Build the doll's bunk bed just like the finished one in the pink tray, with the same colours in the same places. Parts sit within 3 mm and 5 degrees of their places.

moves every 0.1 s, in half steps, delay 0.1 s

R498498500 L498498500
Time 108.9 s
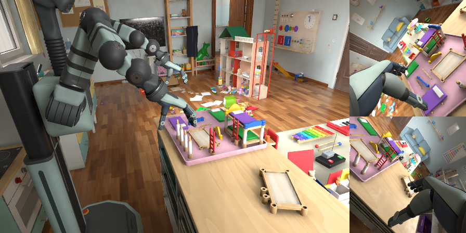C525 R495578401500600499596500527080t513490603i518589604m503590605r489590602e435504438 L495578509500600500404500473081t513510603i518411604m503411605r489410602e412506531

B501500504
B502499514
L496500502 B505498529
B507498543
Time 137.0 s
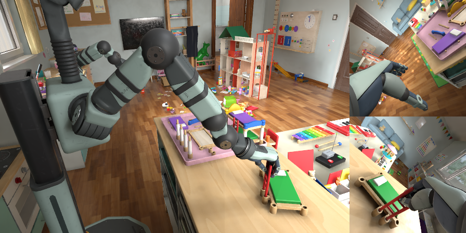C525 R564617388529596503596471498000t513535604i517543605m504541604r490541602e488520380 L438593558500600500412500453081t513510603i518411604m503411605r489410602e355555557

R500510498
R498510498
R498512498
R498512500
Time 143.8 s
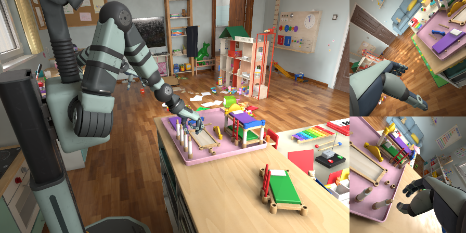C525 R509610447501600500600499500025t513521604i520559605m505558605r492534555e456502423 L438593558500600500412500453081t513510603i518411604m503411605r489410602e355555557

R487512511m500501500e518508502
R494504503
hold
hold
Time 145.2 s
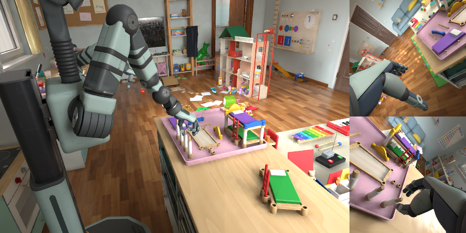C525 R507615449500600500600500501028t513519604i520559605m506560605r492534556e461506425 L438593558500600500412500453081t513510603i518411604m503411605r489410602e355555557

R502546498
R500538498500500498500
R498526496
R498512498
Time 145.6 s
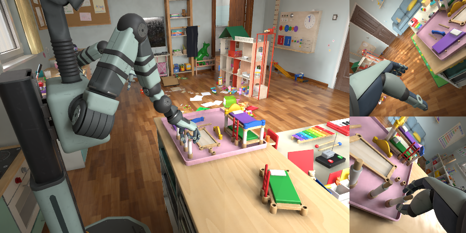C525 R507623449501600500600499500028t513519604i520559605m506560605r492534556e465510431 L438593558500600500412500453081t513510603i518411604m503411605r489410602e355555557

hold
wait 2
Rt500503500i500497500m500497500
Rt500505500i500496500m500495500
Ri500496500
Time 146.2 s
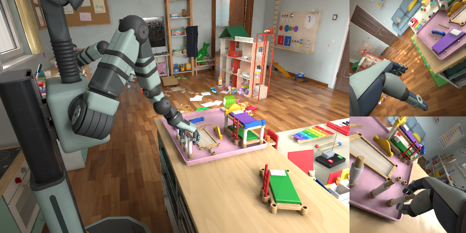C525 R507624449501600500600499500025t513520604i520558605m506558605r492534556e466512432 L438593558500600500412500453081t513510603i518411604m503411605r489410602e355555557

Rt500504500i500496500m500495500
Rt500503500i500496500m500495500
Rt500503500i500496500m500495500
Rt500503500i500495500m500495500
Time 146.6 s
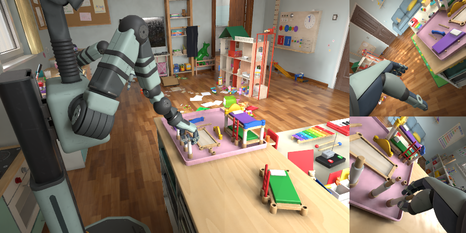C525 R507624449501600500600499500014t513525604i520552605m506551605r492534556e465512432 L438593558500600500412500453081t513510603i518411604m503411605r489410602e355555557

Rt500502500i500495500m500497500
Rt500499500i500495500m500500499
Ri500495500m500501499
Ri500495500
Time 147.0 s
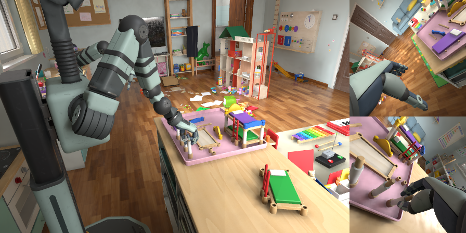C525 R507624449501600500600499500012t513524605i520547606m506551605r492534556e465512432 L438593558500600500412500453081t513510603i518411604m503411605r489410602e355555557

R500500496t500504499i499499499m500498500
Rt500508498i499498498m499496499r500500498
Ri499499499
R500492498t501507498i499498499r500500497
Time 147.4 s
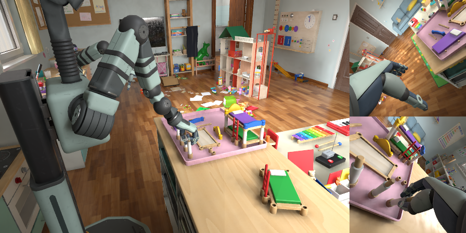C525 R507624449501600500600499500008t513527604i520545605m505550605r492534554e466512432 L438593558500600500412500453081t513510603i518411604m503411605r489410602e355555557

R498482498t500508498i499497499m500495498
R498466498t500508498r500500498
R498450496t500508498m500494498r500500498
R507442489t500509498r500500498
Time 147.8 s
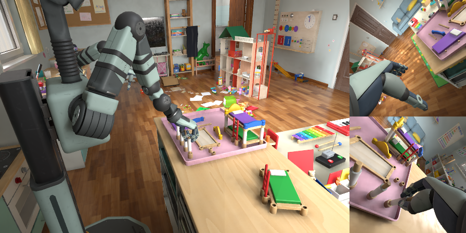C525 R507619449501600500600499500007t513528604i519544604m505550605r492534552e464509430 L438593558500600500412500453081t513510603i518411604m503411605r489410602e355555557

R522444476i500497499m500493497r500500498
R542448457500498500500t500510497r500500498
R558448444i500496499m500492497r500501498
R565452433502498500500r500501498
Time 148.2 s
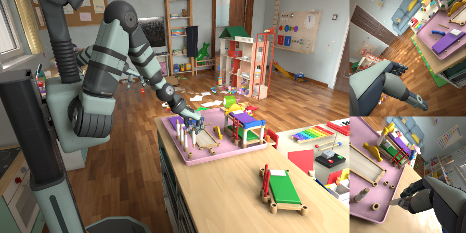C525 R513608444501600500600499501006t513528604i520543604m505550605r492534550e461502417 L438593558500600500412500453081t513510603i518411604m503411605r489410602e355555557

R569456428t500511497i499497499m500492496
R569458426500498500500i499498499m499491496r500501499
R571462426t500512496r500501499
R571466426500496498500t500513496m499491496
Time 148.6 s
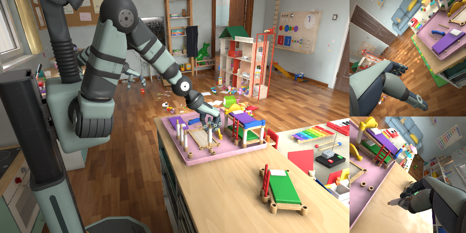C525 R527599429500600501600500502005t513528604i520543604m505550605r492535548e464500399 L438593558500600500412500453081t513510603i518411604m503411605r489410602e355555557

R573470426i499497499m500490496r500501499
R572472424t499513496m500490495
R572474424500498500500
R573478426
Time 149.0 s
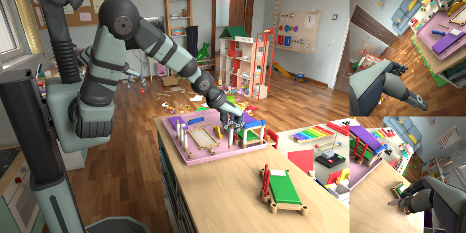C525 R544592412501600501600499504005t513528604i519543604m504550605r492536547e468503383 L438593558500600500412500453081t513510603i518411604m503411605r489410602e355555557

R574482424500498498500
R574488422500498498500
R574492422
R574500422500498500500
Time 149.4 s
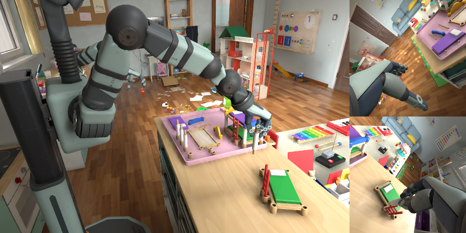C525 R558589398501600501600499506005t513528604i519543604m504550605r492536547e472507378 L438593558500600500412500453081t513510603i518411604m503411605r489410602e355555557

R574508424
R573518426500498498500
R571528426500496498500
R563544431
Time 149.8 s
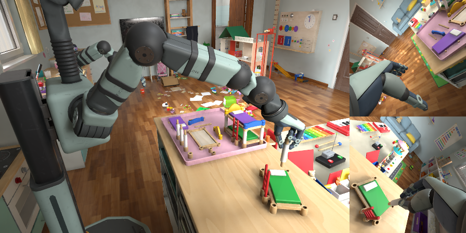C525 R574592383501600501600499507005t513528604i519543604m504550605r492536547e481515374 L438593558500600500412500453081t513510603i518411604m503411605r489410602e355555557

R556562440
R544574455
R527578471
R512566485t498513496i500498500m500489495
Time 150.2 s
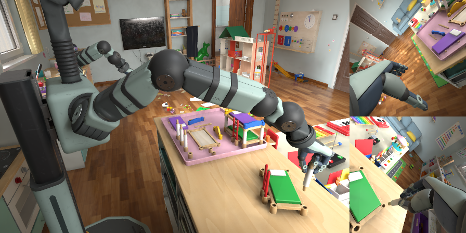C525 R586608371501600501600499509005t513528604i519543604m504550605r492536547e494533370 L439593557500600500412500453081t513510603i518411604m503411605r489410602e355555557

R503550494
R500528500
R498512500
hold
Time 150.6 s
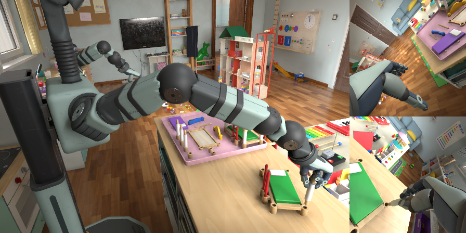C525 R587615370501600500600499509005t512528605i520542605m504550606r492536547e496537370 L438593557500600500412500453081t513510603i518411604m503411605r489410602e355555557

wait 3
R496496500
R494496503
hold
hold
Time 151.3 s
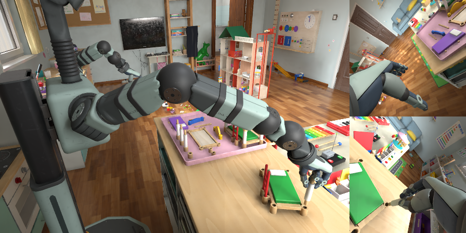C525 R586615370501600501600499509005t512528605i520542605m504550606r492536547e496537370 L438593557500600500412500453081t513510603i518411604m503411605r489410602e355555557

Ri500499499m500488494
hold
R498500500
R500504502498498502500
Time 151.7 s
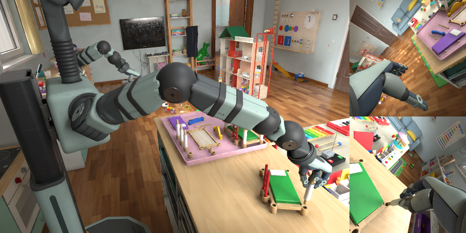C525 R586615370501600500600499509005t512528605i520542604m505550606r492536547e496537370 L438593557500600500412500453081t513510603i518411604m503411605r489410602e355555557

R500508504496498502500
R501510506494500503500
R498510504
R498508502
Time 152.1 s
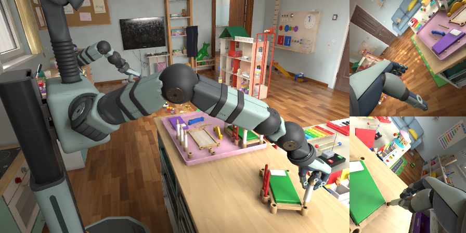C525 R587617371499600498600501509005t512528605i520542604m505550606r492536547e497538372 L438593557500600500412500453081t513510603i518411604m503411605r489410602e355555557

R498510500
R498510498
R498510498
R498510500
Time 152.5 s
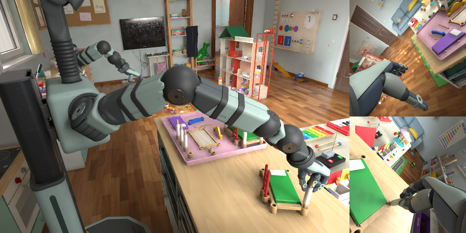C525 R587620371499600497600501509005t512528605i520542604m505550606r492536547e498539372 L438593557500600500412500453081t513510603i518411604m503411605r489410602e355555557

R498510500
R498510500
R498510498
R498510498
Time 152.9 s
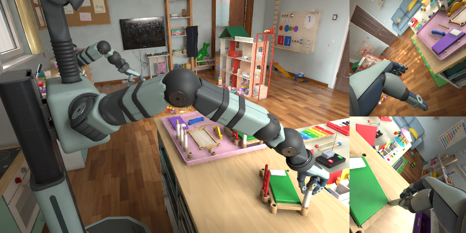C525 R587622371499600497600501509005t512528605i520542604m505550606r492536547e499540372 L438593557500600500412500453081t513510603i518411604m503411605r489410602e355555557

R498510500
hold
hold
hold
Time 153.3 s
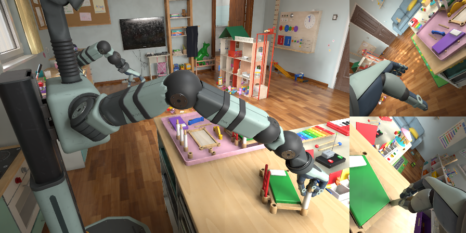C525 R587624371499600497600501509005t512528605i520542604m505550605r492536547e499542372 L438593557500600500412500453081t513510603i518411604m503411605r489410602e355555557

Rt499507498i499500500m500494497
R498500498t500501500i500499500m500499500
Rt500499500i500501500m500501500
hold
Rt500499500i500502500m500501500
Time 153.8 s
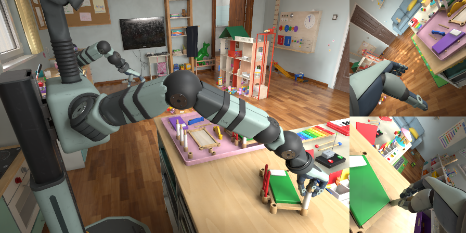C525 R587624371499600497600501509007t512527605i520542605m505552606r492536547e499542372 L438593558500600500412500453081t513510603i518411604m503411605r489410602e355555557

R498500500i500502500
Rt500495499i501506500m500505499
Rt500492499i501513500m500508499r500499504
Rt500493500i500514501
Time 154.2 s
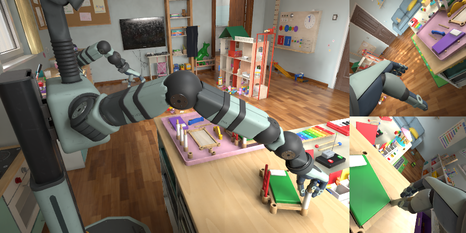C525 R587624371499600497600501509011t512525605i520545604m505554606r492536547e499542372 L438593557500600500412500453081t513510603i518411604m503411605r489410602e355555557

Rt500496500m501503500r500499504
Rr500499504
Rr500499504
R498494500r500499504
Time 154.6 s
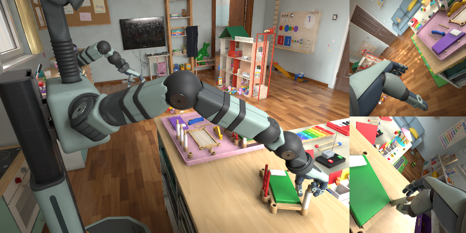C525 R587624371499600497600501509028t512519604i520559605m505560605r492535552e499542372 L438593557500600500412500453081t513510603i518411604m503411605r489410602e355555557

R498484498
R496472498
R496460500
R498446500
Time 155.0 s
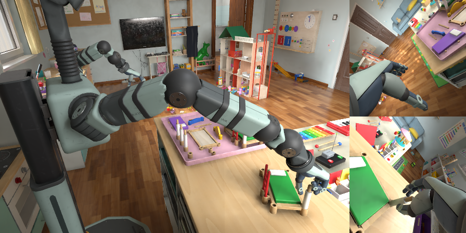C525 R587622371499600498600501509028t512519604i520559605m506560605r492534556e499540372 L439593557500600500412500453081t513510603i518411604m503411605r489410602e355555557

R498434500
R489436509
R471448529500498500500
R451462551500496500500e466446502
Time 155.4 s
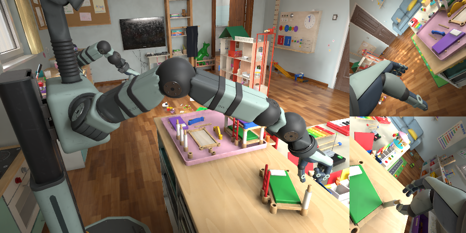C525 R586610372499600498600501509028t512519604i520559605m506560605r492534556e495533373 L438593557500600500412500453081t513510603i518411604m503411605r489410602e355555557

R435472569500496500500
R426480580500496500500
R422486585502494500500
R422490585502494500500
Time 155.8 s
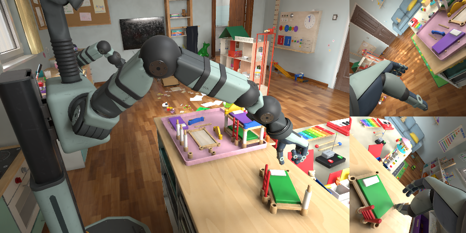C525 R574604385500600498599500511028t512519604i520559605m506560605r492534556e487521374 L438593557500600500412500453081t513510603i518411604m503411605r489410602e355555557

R422494583
R422496583500496500500
R420498583500494502500
R420498583502494502500
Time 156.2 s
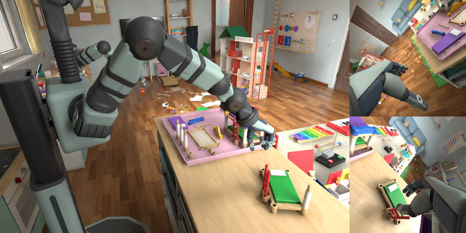C525 R558602403501600498599500515028t512519604i520559605m506560605r492534556e480512378 L438593558500600500412500453081t513510603i518411604m503411605r489410602e355555557

R422500583502494500500
R424502580
R424502580502496502500
R422504583502494502500
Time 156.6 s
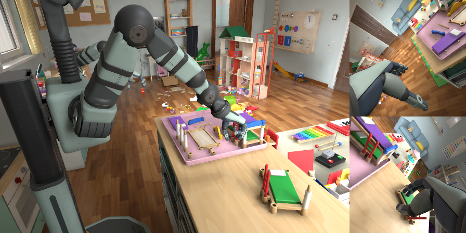C525 R542602420501600499598500518028t512519604i520559605m506560605r492534556e474506387 L438593558500600500412500453081t513510603i518411604m503411605r489410602e355555557

R422506583e482486556
R422508581500496500500
R422510581500494500500
R424512580502494502500
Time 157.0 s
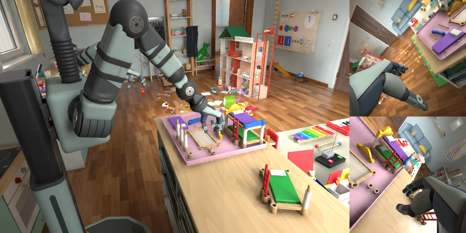C525 R524604440500600500598500522028t512519604i520559605m506560605r492534556e468502402 L438593558500600500412500453081t513510603i518411604m503411605r489410602e355555557

R424516580502496502500
R427518574502496502500
R434522565500496500500
R451524549
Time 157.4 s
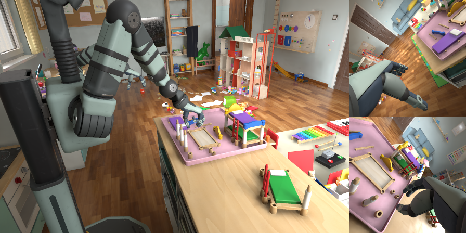C525 R510607455500600500597500525028t512519604i520559605m506560605r492534556e463502414 L438593558500600500412500453081t513510603i518411604m503411605r489410602e355555557

R467526534502498500500
R484520516
hold
R498500498
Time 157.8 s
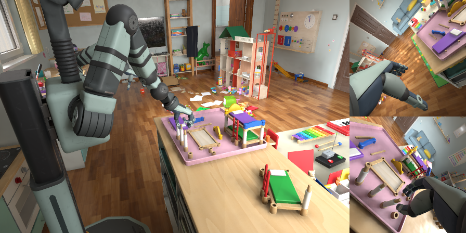C525 R503612463500600501596500527028t512519604i520559605m506560605r492534556e460505424 L438593558500600500412500453081t513510603i518411604m503411605r489410602e355555557

hold
hold
hold
hold
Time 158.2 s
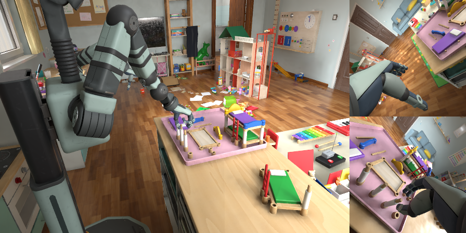C525 R502612463500600501596500527028t512519604i520559605m506560605r492534556e460505425 L438593558500600500412500453081t513510603i518411604m503411605r489410602e355555557

R504500496
hold
hold
hold
R498516496
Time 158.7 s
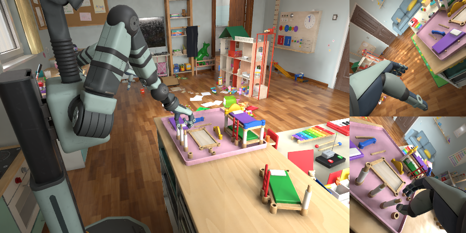C525 R503612463500600501596500527028t512519604i520559605m506560605r492534556e460505425 L438593558500600500412500453081t513510603i518411604m503411605r489410602e355555557

R498532496
R500544496
R502546498
R500538498500500498500e525528526
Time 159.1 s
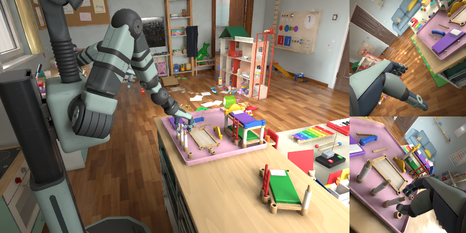C525 R503618463500600501596500527028t512519604i520559605m506560605r492534556e463508429 L438593558500600500412500453081t513510603i518411604m503411605r489410602e355555557

R498526498e524522514
Re515512505
R500504496
hold
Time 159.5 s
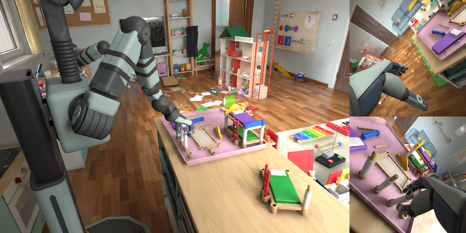C525 R503624463501600501596499527028t512519604i520559605m506560605r492534556e467513432 L438593558500600500412500453081t513510603i518411604m503411605r489410602e355555557

hold
R500498498t501501500i500498500m500499500
Rt501505500i500495500m500495500
hold
Rt500504500i500495500m500495500
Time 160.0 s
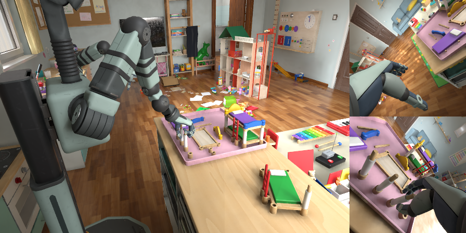C525 R503624463501600501596499527025t513520604i520557605m506558605r492534556e467513432 L438593558500600500412500453081t513510603i518411604m503411605r489410602e355555557

Rt500503500i500495500m500495500
Rt500503500i500495500m500495500
Rt500503500i500495500m500495500
Rt500504500i500495500m500495500
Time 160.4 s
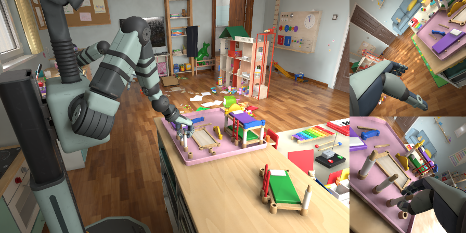C525 R503624463501600501596499527014t513525604i520551605m506551605r492534556e467513432 L438593558500600500412500453081t513510603i518411604m503411605r489410602e355555557

Rt499499500i500495500m499500500
Ri500494500m500501500
Rt500506499i499498499m500496499r500500499
Rt501513497i499497498m500493498r500500497
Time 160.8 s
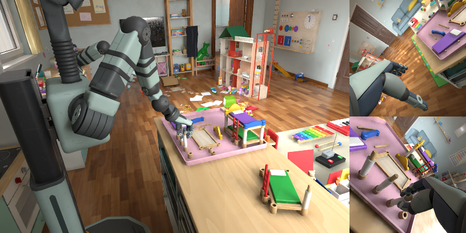C525 R503624463501600501596499527011t512524605i521546606m505550606r492534556e467512432 L438593558500600500412500453081t513510603i518411604m503411605r489410602e355555557

R500498498t501512497i499497497
R498486498i499495498m499493497r500500498
R498472498r500500498
R498456496i499496499m500492496r500500498
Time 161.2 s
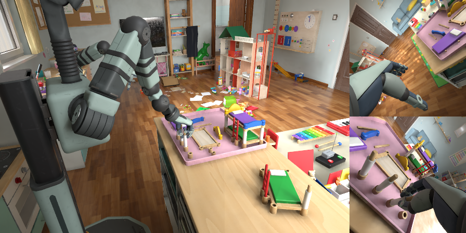C525 R503623463501600501596499527007t513527604i520544605m505550606r492534553e467512431 L438593558500600500412500453081t513510603i518411604m503411605r489410602e355555557

R501446494i499497499r500500498
R512442479
R526444461500498500500i499498499r500500498
R540446440
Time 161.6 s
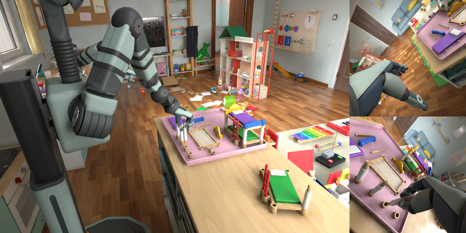C525 R504613462501600501596499527007t513527604i520544605m506549606r492534551e463505423 L438593558500600500412500453081t513510603i518411604m503411605r489410602e355555557

R550448424500498500500
R556452416500498500500r500501498
R558454416500496500500
R557456414t500512496m499492496
